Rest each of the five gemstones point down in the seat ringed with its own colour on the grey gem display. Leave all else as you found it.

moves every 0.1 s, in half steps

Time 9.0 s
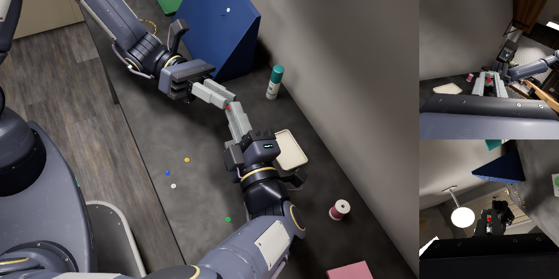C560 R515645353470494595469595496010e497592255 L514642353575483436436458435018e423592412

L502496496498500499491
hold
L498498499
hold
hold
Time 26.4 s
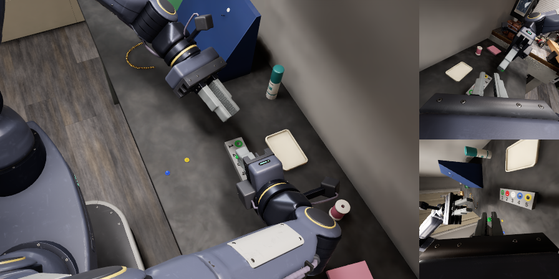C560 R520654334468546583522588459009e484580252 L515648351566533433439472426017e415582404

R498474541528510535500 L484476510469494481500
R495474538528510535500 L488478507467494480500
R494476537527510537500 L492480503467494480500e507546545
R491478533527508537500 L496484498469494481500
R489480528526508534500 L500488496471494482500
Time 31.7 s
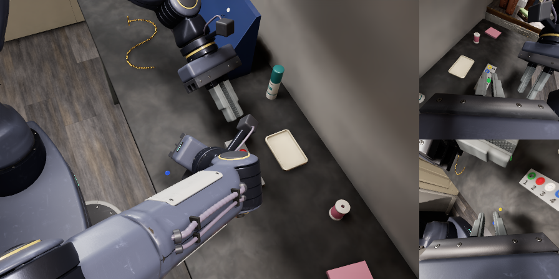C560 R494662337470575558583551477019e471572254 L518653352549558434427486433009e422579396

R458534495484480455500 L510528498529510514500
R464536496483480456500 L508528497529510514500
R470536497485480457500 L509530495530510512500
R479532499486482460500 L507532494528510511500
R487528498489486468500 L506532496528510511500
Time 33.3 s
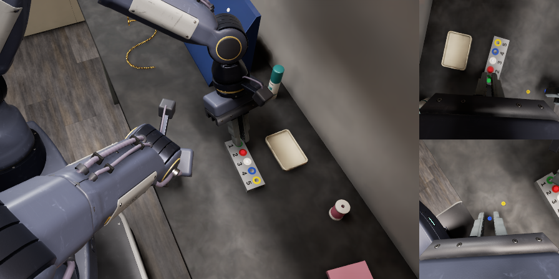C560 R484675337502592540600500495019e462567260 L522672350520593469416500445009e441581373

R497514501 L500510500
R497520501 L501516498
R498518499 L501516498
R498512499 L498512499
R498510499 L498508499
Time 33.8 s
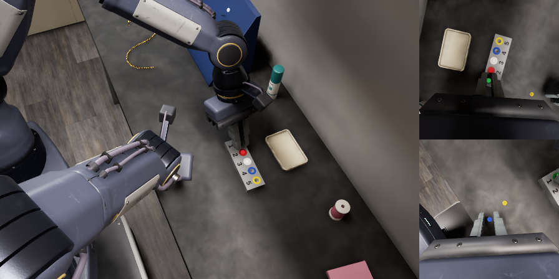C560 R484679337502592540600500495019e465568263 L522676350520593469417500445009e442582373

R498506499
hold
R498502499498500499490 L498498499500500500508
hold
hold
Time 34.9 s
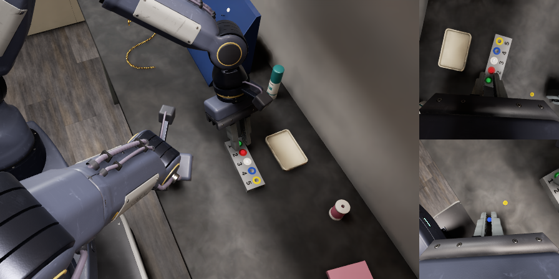C560 R484680337502592539600500495009e465568264 L523676350521593468417500445017e442582373

L496474503484494492500
R500500500501502503500 L496468505478492490500
R501494498503504508500 L493464506477492489500
R505484498506508516500e519508474 L489462508475492488500
R507472499509510524500e522512464 L487462509473490487500
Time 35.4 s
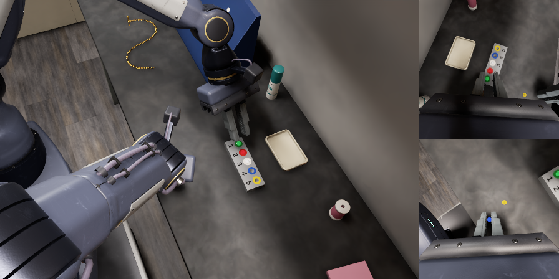C560 R485678337498591541599506492009e467569261 L521667351532582453421496439017e435580383

R514466498511514532500 L484464510473490487500
R521464499513518537500 L484466510475492488500
R529460500514518540500 L483466512473492487500
R534460503513518542500 L482468514473490487500
R537464506514518540500 L481470513475490488500
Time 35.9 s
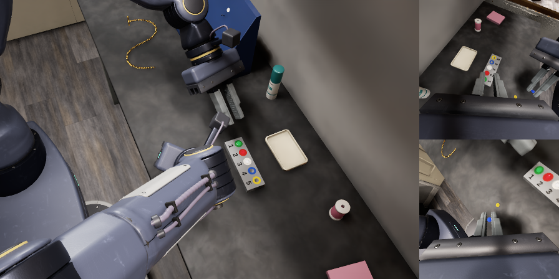C560 R492668337475581554589541479009e473573253 L517658355545564438426489434017e424579395

R539468506514518540500 L481470511475492488500
R541468506514518540500 L481470511472492489500
R542468509513518542500 L482472514472490489500
R541470511513518542500 L481474511473490487500
R542470513514518540500 L482476509475492488500
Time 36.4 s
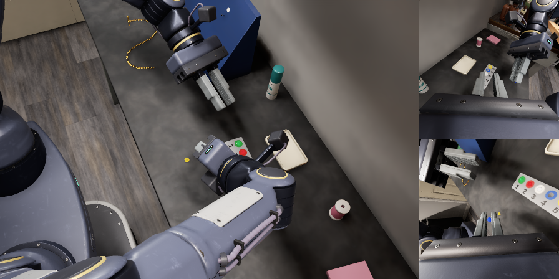C560 R503660339458560568563573474009e483579253 L513651358557542430430480431017e415581404

R541472515514520540500 L482476509475492488500e477518535
R537474515514518540500 L483478507475492488500e479520534
R533474518514518540500 L486480507473490487500
R530474521514520540500 L489482504473490487500
R526474524516520541500 L490482502473490487500
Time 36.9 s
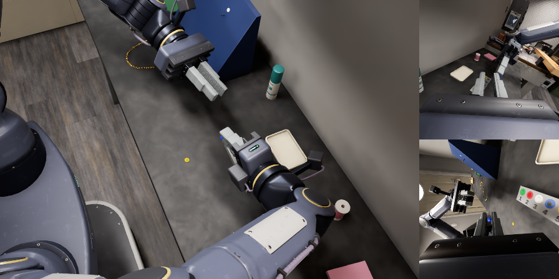C560 R513653344454533582526594477009e493587253 L509645360567518428433471431017e409586412

R519474525516518541500 L493484501473492487500
R511476528514518540500 L497486496473492487500
R503478530514518540500 L501488494475490488500
R495480529512518539500 L502490492477490489500
R489482528511518536500 L504492491477492489500
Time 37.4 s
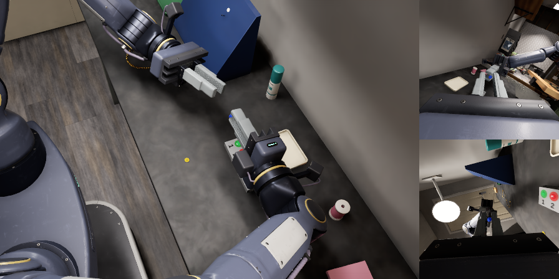C560 R516647351462505592486598488009e498594252 L509642360574493433436462433017e410594419

R486484524510514529500 L504496491480494491500
R488490516507508519500e508512493 L503496493487496494500
R491494509504506511500 L502498496493498497500
R495496502 L499498497
hold
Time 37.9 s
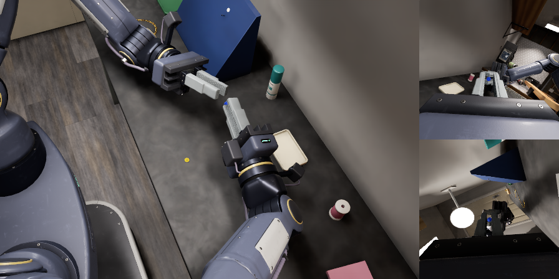C560 R514645355469494595469595496009e500596251 L510642358575482437436458436017e414600423

hold
hold
L503500493
L509500486
L510500485
L508500488
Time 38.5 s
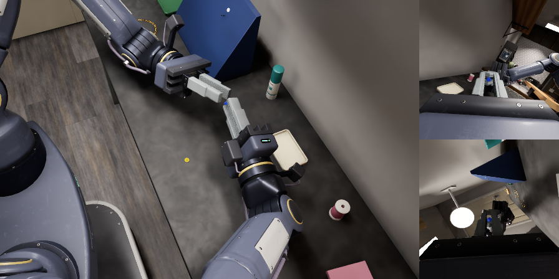C560 R514645355469494595469595496009e499595251 L512642356575482437436458436017e416601423

L504500491
L503500495
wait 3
L498498499500500500492
hold
hold
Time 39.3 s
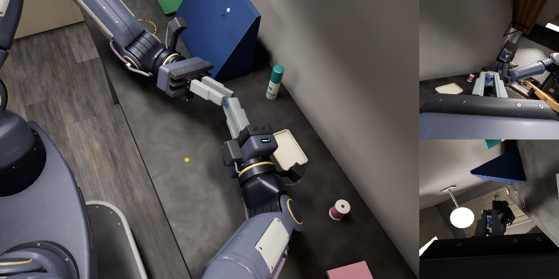C560 R514645355469494595469595496009e499595251 L513642355575482437436458436017e417602423

hold
hold
L498498499500500500497
R498498499500500500510
hold
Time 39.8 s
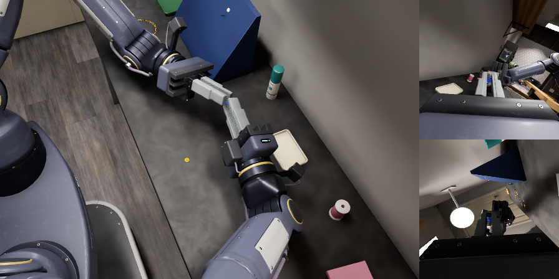C560 R514645355469494595469595496009e499595251 L513642355575482437436458436009e417602423

hold
L498500499
R499500497500498496500 L497500501502500501500
R501500494498496490500 L496500503507500503500
R503500488493492481500 L494500504514504507500
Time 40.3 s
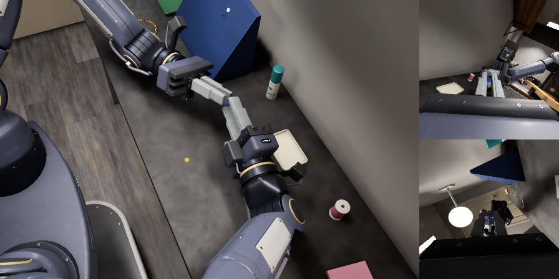C560 R514645355468496595473596495019e499595251 L513642355576485436437459435008e416600422

R503502479490486471500 L491500505521506512500
R499506471486482460500 L495506502527508517500
R491510463485480453500 L498510495533508520500
R482514458483480452500 L505512489535508519500
R475516455481478451500 L512514484537508520500
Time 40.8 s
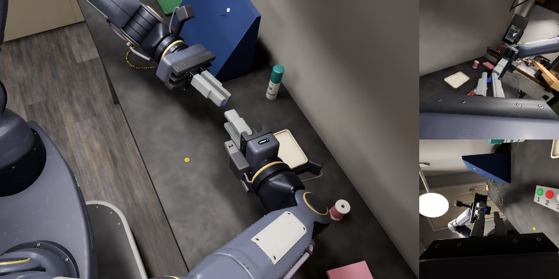C560 R513647347457522587510598481019e493588251 L512644355571513431437467430008e412588413

R467516453482478449500 L517518477536508522500
R459520452482478449500 L520522472536510522500
R454522452482478449500 L524526467536510522500
R452522453483478452500 L525528466534508521500
R452524453481478451500 L527530462535508519500
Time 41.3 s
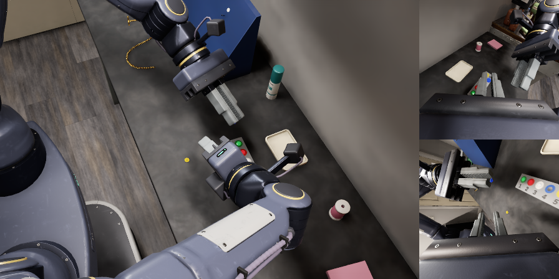C560 R503653334459555572557578473019e478577248 L519651347559548435436479426008e420580399

R448524455482478449500 L527534462537508520500
R451524459483478452500 L525536466536508522500
R454526462481478451500 L524538467536508522500
R457526469482478449500 L524542469537508520500
R462524473482478449500 L520544472535508519500
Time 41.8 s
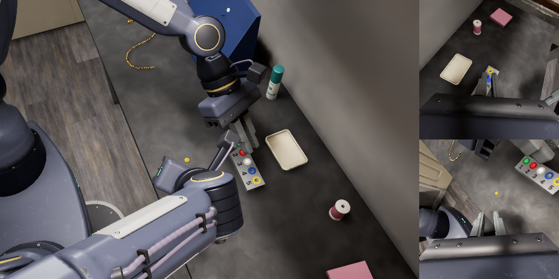C560 R490660324478581554590538478019e459569244 L526661338542577452433492427008e434577376

R470524479482480454500 L515542478533506520500
R478522485485482457500 L510540485531506519500
R486516493488486465500 L504534491526506515500
R492508498491490476500 L500522496518504509500
R496504500495494487500 L498512499509502504500
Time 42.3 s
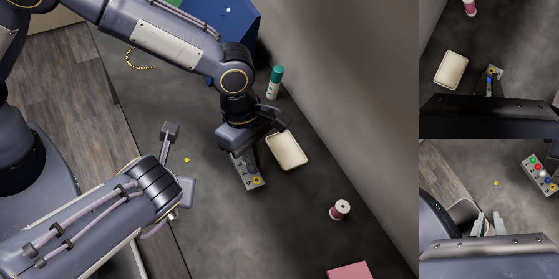C560 R485665320502591541600502490019e450567241 L529671334527592472429500429008e444581359

hold
hold
hold
hold
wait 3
L499508502
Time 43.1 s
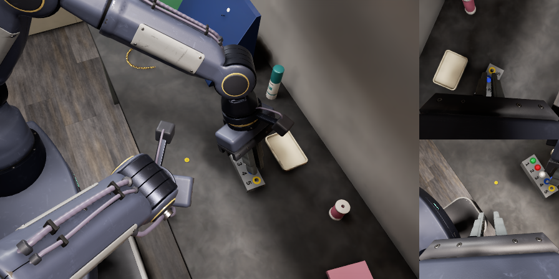C560 R485666320503591541600501491019e450567241 L529672334527592473429500429008e444581358

L499514502
L500516500
R497500501 L500512500
L499510502
L497506501
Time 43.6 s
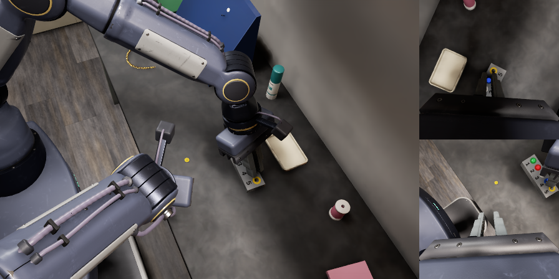C560 R485666320503591541600501491019e450567241 L529676335527592473429500429008e446583359

R497498501 L498502499
L498500499500500500509
hold
hold
hold
L497496501
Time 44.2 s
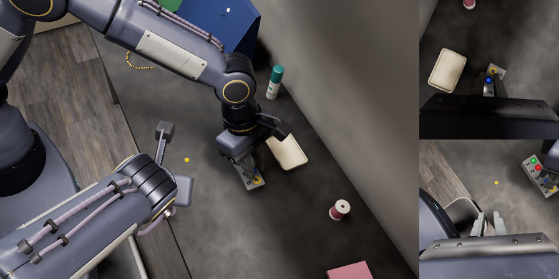C560 R485666320503591541600501491019e450567241 L529676335527592473429500429017e446583359

L497492501497500496500
L496484503492498494500
L491470509483496490500
R499498502 L485456517474494485500
R499498506 L475448528468492483500
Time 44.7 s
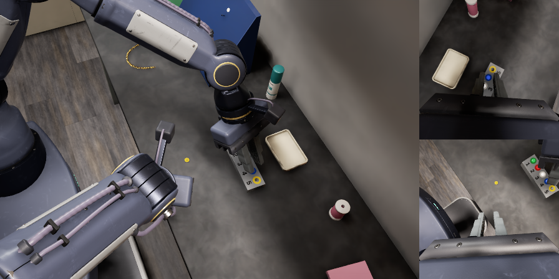C560 R485666320503591541600501491019e450567241 L528670336534586463431497428017e441580367

R502500510 L466442539466492479500
R503500517 L457442548466492479500
R506500525 L451442556464492478500
R508502530 L447446561463492480500
R510502534 L442446566463492480500
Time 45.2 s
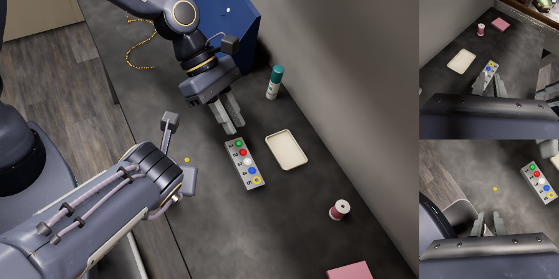C560 R487666326503591541600501491019e456568245 L517655350553562442435485425017e421576392

R511502536 L440448566464492478500
R512504539 L441452567466492479500
R512508539 L445456565465492481500
R512510539 L447460561463492480500
R513510537 L450466554464492478500
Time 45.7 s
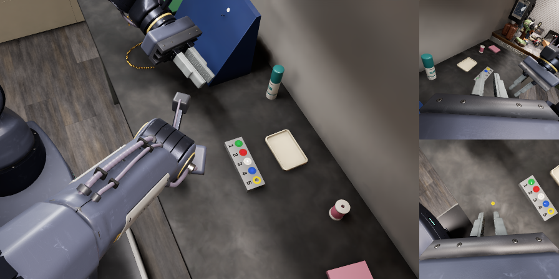C560 R491668336503591541600501491019e465569253 L502643368567530432438473427017e401577403

R512512535 L457470548464492478500
R510516531 L466474539464492478500
R508518526 L476482526466492479500
R505518518 L486490511467494480500
R504518511 L494494504470494484500
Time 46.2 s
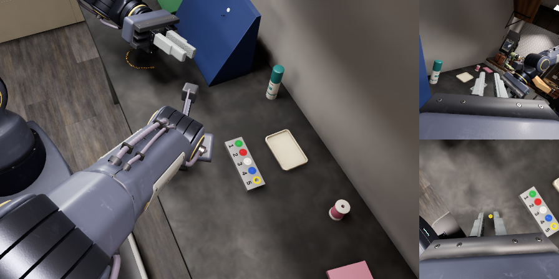C560 R494672344503591540600501491019e472571261 L494637377575494434437462432017e398582410

R502514505 L501498498477496487500
R500510500 L503498495486496491500
hold
hold
hold
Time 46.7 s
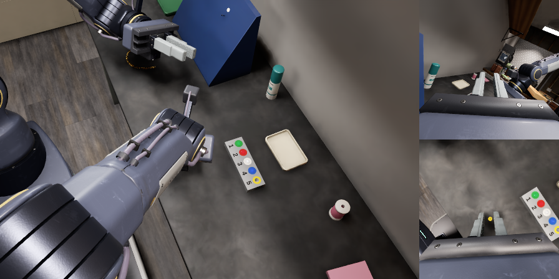C560 R494675345503591541600500491019e473572263 L494637377576482437436458435017e401587415

hold
hold
L500498496
R499498497
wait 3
R501508498
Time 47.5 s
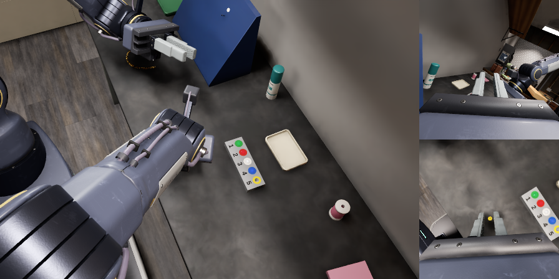C560 R494675345503591541600500491019e473572263 L494637376576482437436458435017e401586415

R501518498
R501520498
R498516499e501500516
R498512499e497498516
R498506499e497498512
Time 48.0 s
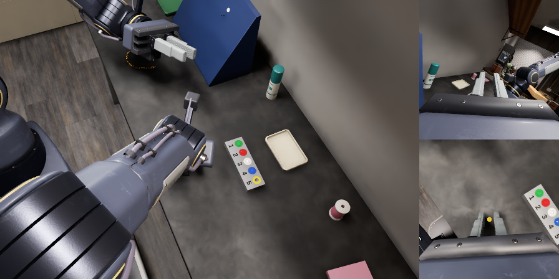C560 R494679345503591541600501491019e474572267 L494637376576482437436458435017e401586415

R499502497e499500506
R499502497500500500490e501502503
Re502502501
hold
hold
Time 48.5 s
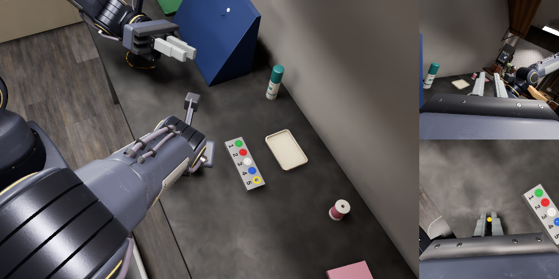C560 R495680345504591541600500491010e474572267 L494637376576482437436458435017e401587415

hold
R496496498500502504500
R498490499504504511500
R504478500508508520500
R507468499510514529500
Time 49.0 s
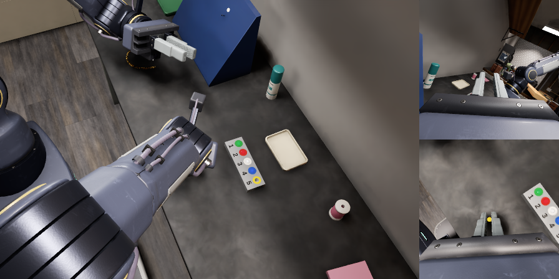C560 R494678345499591542599506489010e475573264 L494637376576482437436458435017e401587415

R509462500511516536500
R513460502514516540500
R517460501516518541500
R521460503516518541500
R522462504516518541500
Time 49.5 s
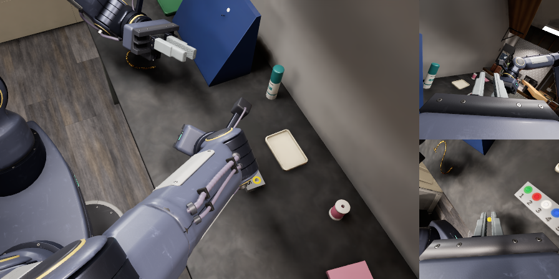C560 R499667345475579556586544476010e482578255 L494637376576482437436458435017e401586415

R524464505516518541500
R526466506516518541500 L499500497
R526468506514516540500e536532486
R525470508514516540500e536534486 L503500495
R525470508514518540500 L507500490
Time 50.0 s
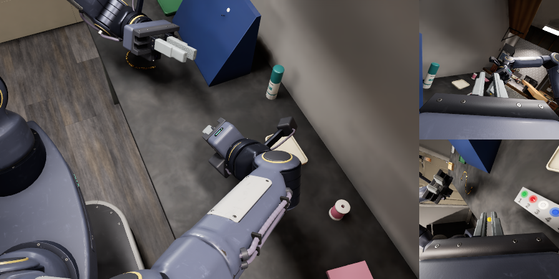C560 R505659347460560570562573472010e490585251 L494637376576482437436458435017e401587415

R524470509515518543500 L512502484
R524472509516518541500 L516502476
R522476510514518540500 L520504472
R519474511514518540500 L524506469
R516476512514518540500 L527506466
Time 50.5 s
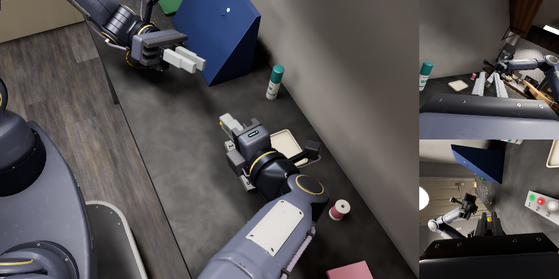C560 R512652350455533583525594476010e497593248 L499638371576482437436458435017e406589416

R512478512514518540500 L528508465
R507480512516518541500 L529506463
R503480512515518538500 L528506465
R499482511513516537500 L524506467
R495486511513514533500 L521506470
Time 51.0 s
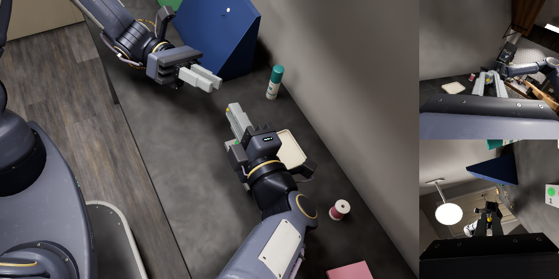C560 R515646354464503593482598490010e501599245 L508641361576482437436458435017e414593417

R494490508509512524500 L517504479
R494492504505508513500 L508502488
R495496502504504506500 L501500494
hold
hold
